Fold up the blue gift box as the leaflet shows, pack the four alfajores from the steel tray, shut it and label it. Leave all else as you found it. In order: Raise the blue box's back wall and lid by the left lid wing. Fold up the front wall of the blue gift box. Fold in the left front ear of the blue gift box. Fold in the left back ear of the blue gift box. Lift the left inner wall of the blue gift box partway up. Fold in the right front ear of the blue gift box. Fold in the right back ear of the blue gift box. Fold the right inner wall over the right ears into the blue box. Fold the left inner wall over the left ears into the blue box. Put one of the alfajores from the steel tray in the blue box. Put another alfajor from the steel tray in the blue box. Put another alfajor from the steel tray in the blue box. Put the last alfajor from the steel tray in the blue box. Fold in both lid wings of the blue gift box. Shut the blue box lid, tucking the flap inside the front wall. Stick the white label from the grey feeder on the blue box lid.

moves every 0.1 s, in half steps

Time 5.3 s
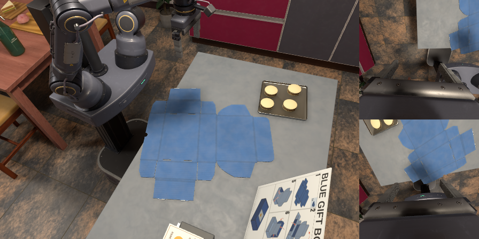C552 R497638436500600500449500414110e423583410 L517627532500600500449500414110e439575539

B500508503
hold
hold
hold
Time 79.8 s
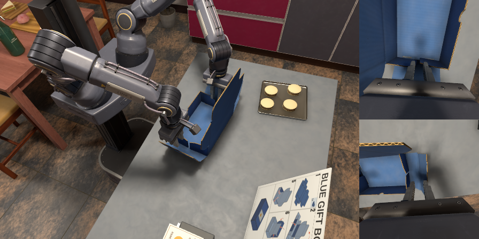C552 R482690371504600506448507415022e414593379 L522710437495599490414501551021e505611506

R461496436510500494500
R455520430516500489500
R457538432525502483500
R472556455529500481500
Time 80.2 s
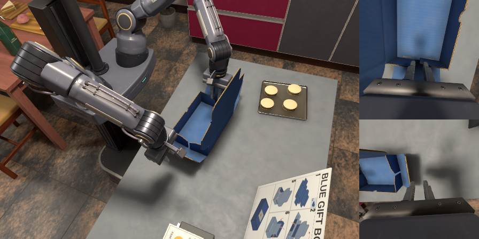C552 R474694357512598519449522417022e405596371 L522710437495599490414501551021e505611506

R485568477531500481500
R494572496531500481500
R502570506531500479500
R511564522533500479500
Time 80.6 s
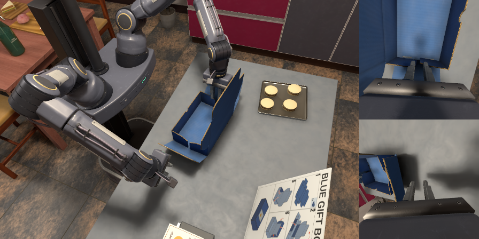C552 R472709354525587541454548425022e401611358 L522710436495599490414501551021e505611506

R518554539531500481500
R526534549523500487500
R532510555512500490500
R532484555504500496500
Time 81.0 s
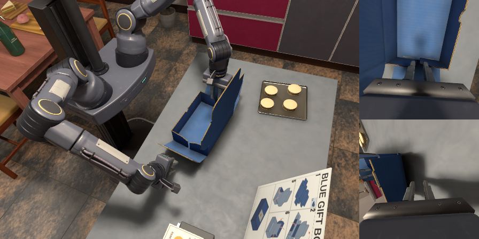C552 R477717364534576556461565435022e401623352 L522710436495599490414501551021e505611506

R532464553502500500524
R530454549500500500500
R524458543
R521464537498500502500
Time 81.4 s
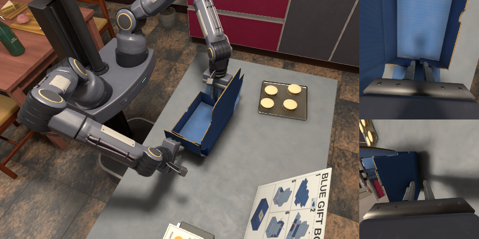C552 R483709374534575556461566436024e403617355 L522710436495599490414501551021e505611506

R519474529
R511486518498500500500
hold
hold
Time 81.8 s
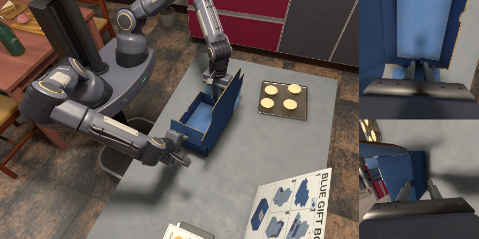C552 R486706378534576555460564435046e405613358 L522710436495599490414501551021e505611506

hold
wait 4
R502500502
hold
hold
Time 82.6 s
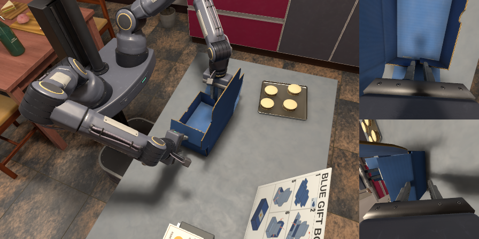C552 R486706378534576555460565435046e405614357 L522710436495599490414501551021e505611506

hold
R513502523494502506508e516492511
R524506543486502509500
R526510547479500513500
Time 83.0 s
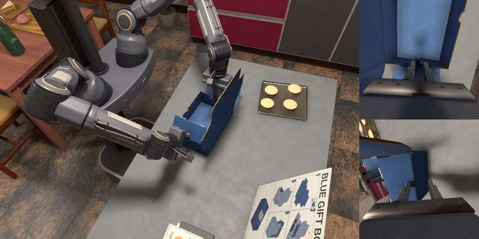C552 R489706383532580551458560432046e409612360 L522710436495599490414501551021e505611506

R520510539475498515500
R519510535471498517500
R515514529467500521500
R509516520465500521500
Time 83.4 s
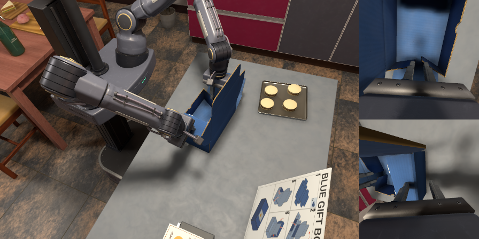C552 R492708389520592533451539422054e421604372 L522711436495599490414501551024e505611506

R507518514465500517496
R504520506463502513500
R504522502462502508500
R504522496462502500500
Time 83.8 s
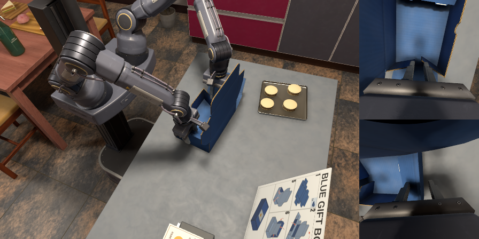C552 R494712390512599508448513415050e431599387 L521711436494599490414500551024e505612506

R504522494462504492493
R504522490465504485500
R504520488471502477493
R504522488475500473500
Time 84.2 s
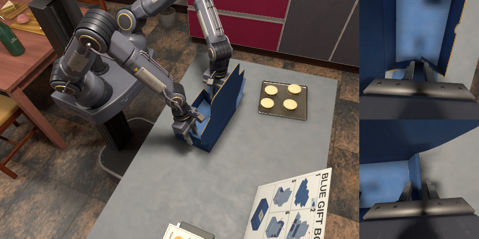C552 R495715389521597486447499415037e438595405 L521711436494599490414500551024e505612506

R502522488477500469500
R502522488479500469500
R503516486483498471471
R499506484489498480500
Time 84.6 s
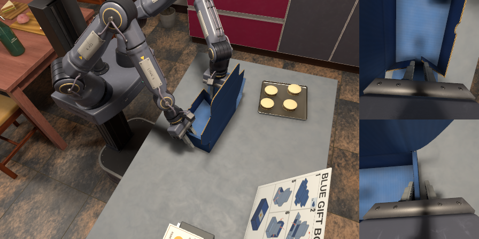C552 R496720387542586472447498415030e448601433 L521711436494599490414500551024e505612506

R491502480
R487500477500502500500
R485498475
R487496481500502500497
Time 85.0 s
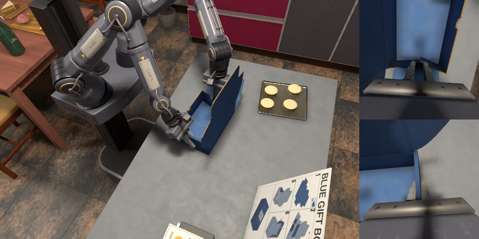C552 R496720385548583471448500415009e449603434 L521711436494599489414501551021e505612506

R488494488
R492492490
L498522510504502500500
R496504494
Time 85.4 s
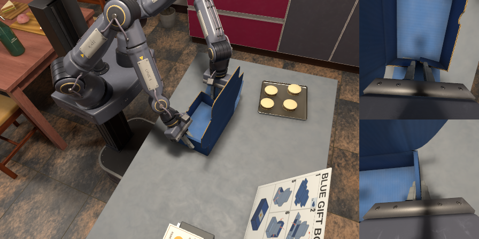C552 R495719384548583470448499415009e448602434 L522711436495599489414501551021e505611506

R496512494
R496520494e514518499
R496526496e518526505
R496536494e524534507
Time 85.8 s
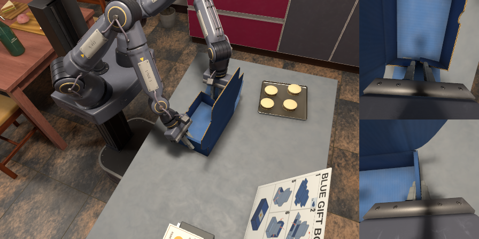C552 R495720384548582471448500415009e449603434 L522710436495599489414501551022e505611506

R496544496500500502505e528540509
R496542496e526538509
Re522534509
R496534494
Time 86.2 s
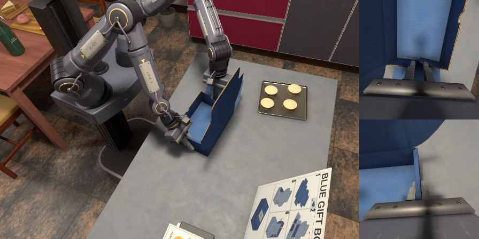C552 R495722384547583471448500415010e450604432 L522710436495599489414502551022e505611506

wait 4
R500528494
R502524494 L498522508
R504520494 L498518508
R506516492 L498508506504498502500
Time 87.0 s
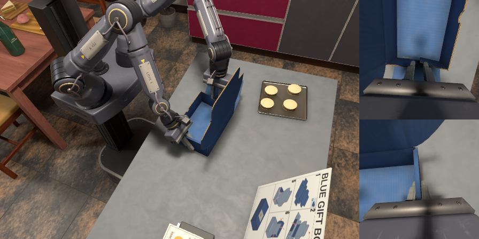C552 R495722384547583472448500415009e450604433 L522710436495599490414501551022e505612506

R506514492 L500484504504494502500
R504512494 L502456502502488502500
R502512496498504498500 L504436500502482502497
R500512498 L506428506502478500500
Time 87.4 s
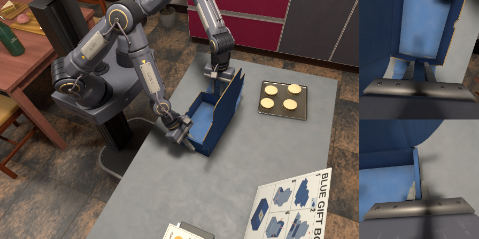C552 R496722383547584472448500415009e450604432 L523700437494599491409499541025e502607507

L511432516502470502500
L517438525502464504500e483474527
L521456531502462504500
L521474537502462504500
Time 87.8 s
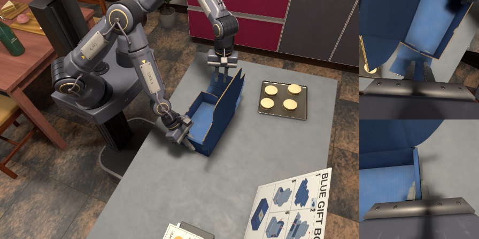C552 R496722383547584471448500415009e450604432 L527689443495599490401496515022e498601512

L522488541500462504500
L528496547500464506500
L530500551498464508500
L532500553496464510500
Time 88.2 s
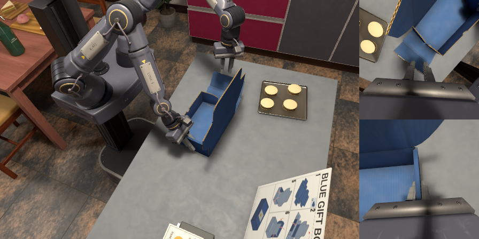C552 R496722383547584471448500415009e450604432 L533688454492599487401491487022e496599519

L528500549494464510500
L526502543494464510500
L524512541494466512500
L521522537493468514500
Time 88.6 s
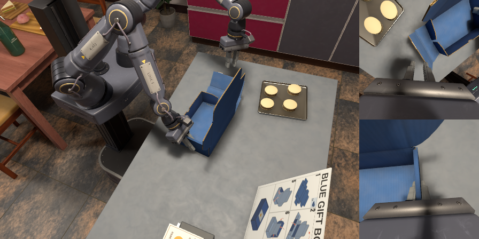C552 R496722383547584471448500415009e450604432 L539689463488597480409481463022e496600526

L517532533493468516500
L515540529491466516500
L509542518491468518500
L504544508491470520500
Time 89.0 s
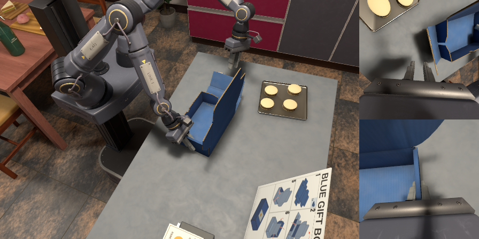C552 R496722383547584471448500415009e450604431 L542698469481594470424467444022e500605530

L500544500491470520500
L498544498491470520500
L496542496489472522500
L492546494487474523500
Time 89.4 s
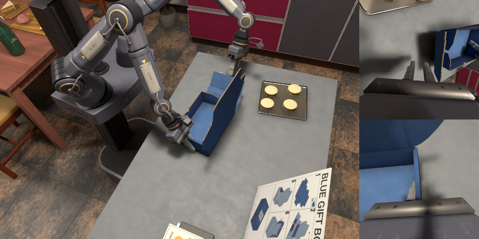C552 R496722383547584471448500415009e450604431 L542708468474587458445451432022e504613533

L485548481483480523500
L477548469481486521500e525564517
L470536457483492517500e522556509
L466516451490496512500
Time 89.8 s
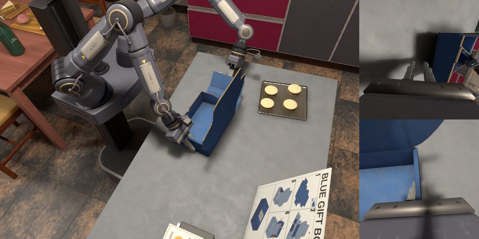C552 R496722383547584471448500415009e450604431 L538717461467577445460436435022e509625536

L464490446494498506500
L466470449498500500524
L470456453
L472454457
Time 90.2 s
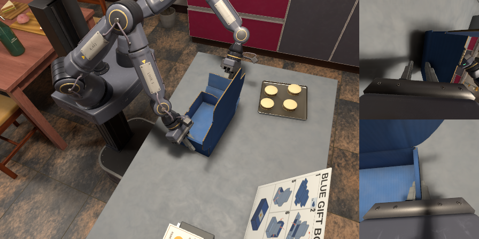C552 R496722383547584471448500415009e450604431 L531711451466575444461434436039e509622532

L474460461502500500500
L479472469
L487486481502500498500
L492492490
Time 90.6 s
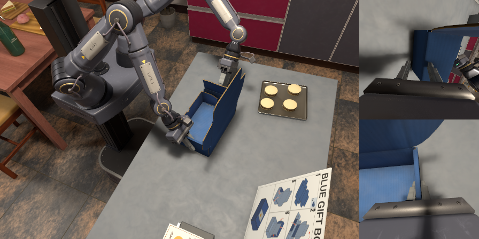C552 R496722383547584471448500415009e450604431 L528706445467577445460436435046e507617529

hold
hold
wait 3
L498500496
hold
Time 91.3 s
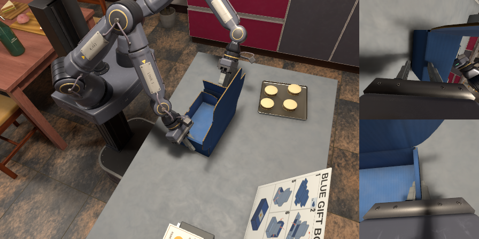C552 R496722383547584471447500415009e450604431 L528706445467577445460436435046e507617528

hold
hold
L489502476506500496508
L480506453514500491500
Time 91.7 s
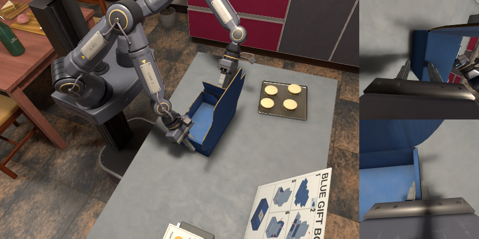C552 R496722383546584471447500415009e450604431 L528706444467577445460436434046e507616526

L476510451521500487500
L478510461525500485500
L477510467529500481500
L481512473533500479500
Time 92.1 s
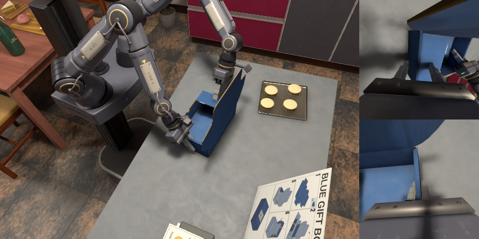C552 R496722383546584471447500415009e450604432 L523708434476589461453455424054e504609511

L487514481533500477500
L492516488531498475496
L496516494527498473500
L500516498523498471500
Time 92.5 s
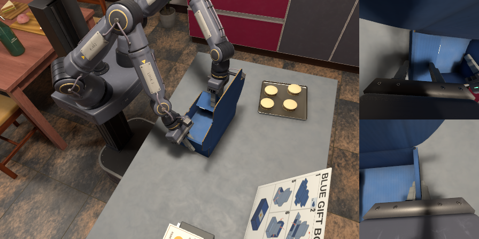C552 R496722383546584471447500415009e450604432 L521711431493598482448481416050e496603494

L504518498515496467500
L508520496510496462493
L510518498499498464500
L508518494491500468500
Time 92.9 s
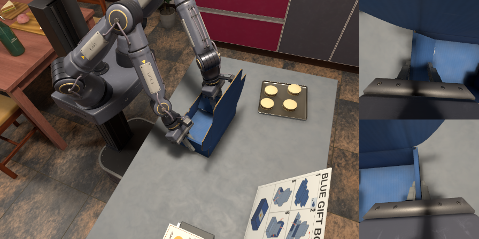C552 R496722383546584471447500415009e450604432 L523714431516598491448500414043e486598481

L504514496491500480500e458492456
Le467496467
Le473500471
Le475502473
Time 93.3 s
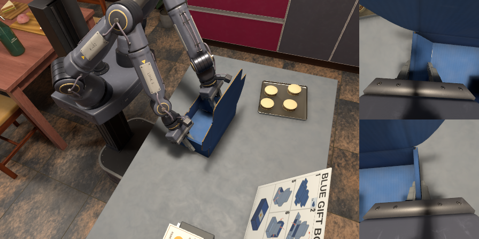C552 R496722383546584471447500415009e450604432 L524716431528595486448502414043e478596473

Le477502475
Le477502475
Le477504473
L498504500498500496490
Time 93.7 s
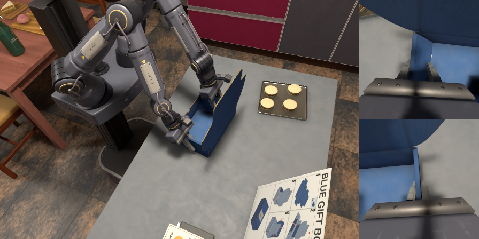C552 R496722383546584471447500415009e450604432 L524716431528595486448502414043e473597468

L504512498491500484490
L510520498483500473490
L510522500481500471500
L508520500481500475473
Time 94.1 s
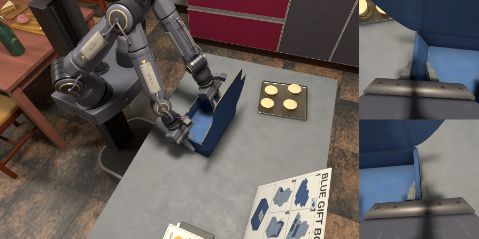C552 R496722383546584471447500415009e450604432 L526719431543587476448502414034e468599462

L508514506489500486500
L508504512494500496500
L507498516
L509496516
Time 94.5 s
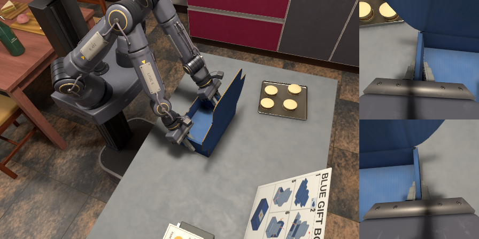C552 R496722383546584471447500415009e450604431 L528720433548583470448499415012e470600463

L504496506
L502494502
L500494504500500500500
L500496504500500500497
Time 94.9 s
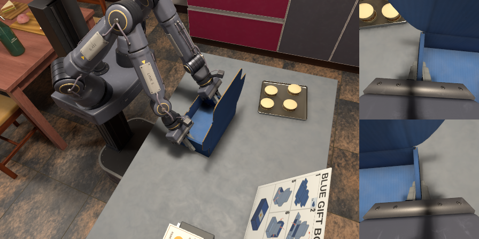C552 R496722383547584472448501415009e450604431 L528719433548583471448500415009e470600463

L500502502500500500505
L500512502
L500520502
L500528502
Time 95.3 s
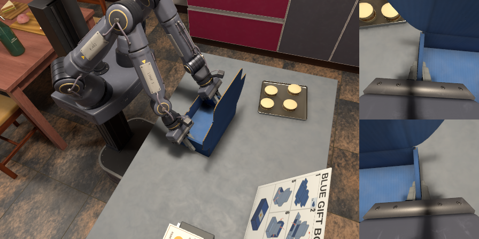C552 R496722383547584471447500415009e450604431 L528720434548583470447500415009e471600463

L500538502
L500542504e519530485
L500536504500498500500e516526489
Le509526484
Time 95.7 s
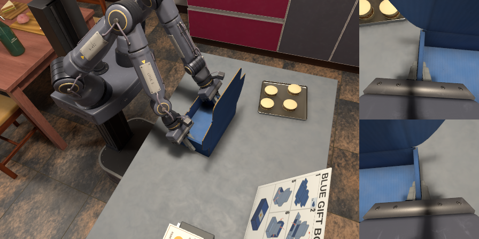C552 R496722383547584471447500415009e450604431 L528722434547583471447500415010e473601463

hold
hold
R500508498498500498526 L500528502500498498526
R502506496 L500522502
R502500496 L498512502500498500500
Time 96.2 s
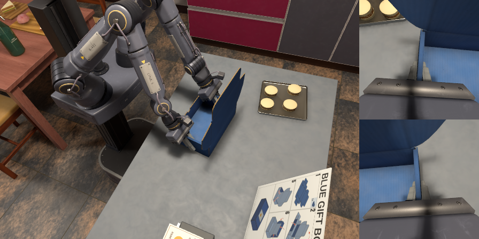C552 R496722383546584471447500415012e450604431 L528722434547583471447500415010e472601463

R502490496500500500500 L496496504502498502500
R498470500504500506500 L492466506504500504500
R490444506508500510500 L488434510506500508500
R480418509511500516500 L481412515509500516500
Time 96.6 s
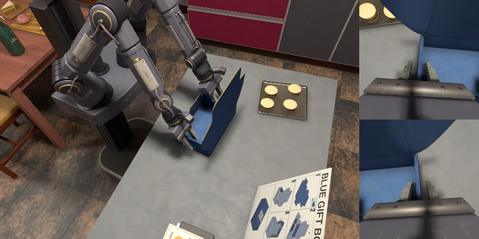C552 R495714384541588475447500415035e442595422 L527713435541587475448500415035e470595469

R476406507513498523500 L483408519513500523535
R470414491513498521500 L503426536515502523500
R459436474511500518500 L528450559515506521500
R448460456509500516500 L547474578513508515500
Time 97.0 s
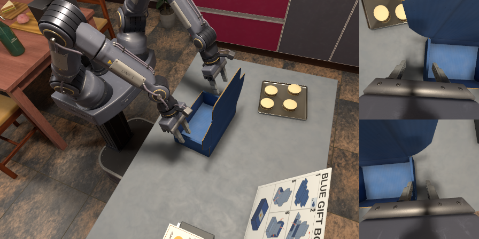C552 R489699381529594482447500415035e420585398 L528699442528594482446500416070e471585486

R439468433508500512500 L559486584508510506500
R429478419508500510500 L573498563500512498500
R429488417506500508500 L589506536492512492500
R456496446 L600512506487512487500
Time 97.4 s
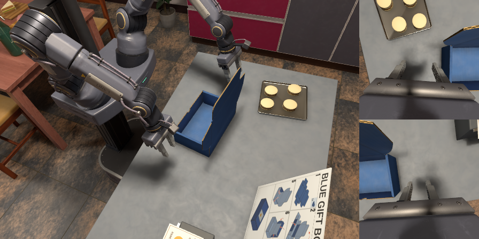C552 R473694363521597487447500415035e406584388 L546698456527594480438501421070e481588498

R483498479 L607514486483512485500
L607512468485510485500
L598510454488508488500
L594508442490508490500
